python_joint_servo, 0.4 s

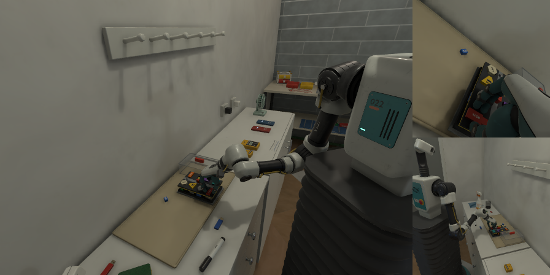R joints -11 15 111 -15 -74 52, 370 -366 886, 3 -1 -100, 71 -70 3, 21, tips 15 29 124, 23 64 126, 7 64 125, -10 43 56, -22 42 51. Torso joints 456. Base. Camera 558 311 1487, -23 -86 -45, -96 27 -3
arm.servo_j([-0.197, 0.259, 1.941, -0.257, -1.291, 0.905])
arm.gripper.move(0.021)
arm.move_thumb(0.015, 0.029, 0.124)
arm.move_index(0.023, 0.064, 0.126)
arm.move_middle(0.007, 0.064, 0.125)
arm.move_ring(-0.010, 0.043, 0.056)
arm.move_little(-0.022, 0.042, 0.051)
torso.move(0.456)
base.move(0.000, 0.000, 0.000)

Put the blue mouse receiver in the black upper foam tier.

arm.servo_j([-0.145, 0.338, 1.973, -0.132, -1.324, 0.805])
arm.move_index(0.023, 0.066, 0.126)
arm.move_middle(0.007, 0.065, 0.125)
arm.move_ring(-0.010, 0.042, 0.060)
arm.move_little(-0.021, 0.040, 0.054)
